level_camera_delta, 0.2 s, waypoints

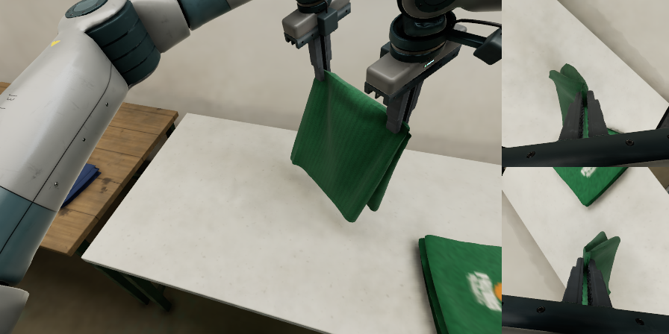R 280 297 378, 33 93 18, -81 38 -45, 8. L 175 296 571, 33 93 18, 81 -37 45, 8. Base. Head 0 48. Camera 738, 0 75 67, 100 0 0

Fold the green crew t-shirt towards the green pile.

R498499497501509498499 L514499505502509498499 B500500500
